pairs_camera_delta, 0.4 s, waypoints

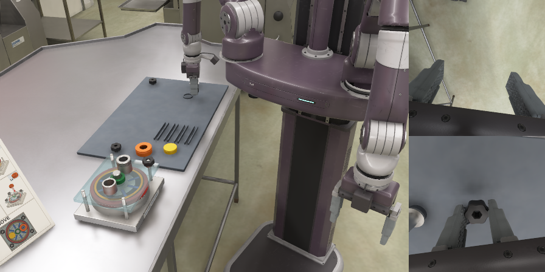R -39 -189 1630, 4 82 57, -2 57 -82, 34. L 321 185 839, 3 83 56, 79 32 -52, 94. Base. Camera 1630, -3 -83 -56

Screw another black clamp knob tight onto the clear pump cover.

R: position x=-97 y=+21 z=-66 rotation rx=-1.5 ry=-20.7 rz=-14.2 grip=-10 | L: position x=-1 y=+0 z=+0 | base forward=+0 left=+0 turn_left=+0.0
